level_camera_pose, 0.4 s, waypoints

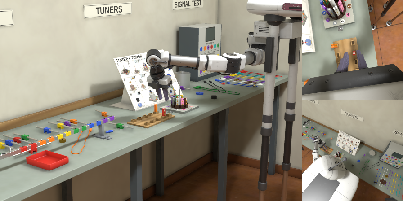R 55 547 2226, 21 92 32, 82 1 -57, 25. Base. Camera 659, 0 24 97, 100 1 0
R514637807521592532582501443025 B500500500

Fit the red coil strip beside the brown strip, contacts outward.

R513643806522593530580501440025
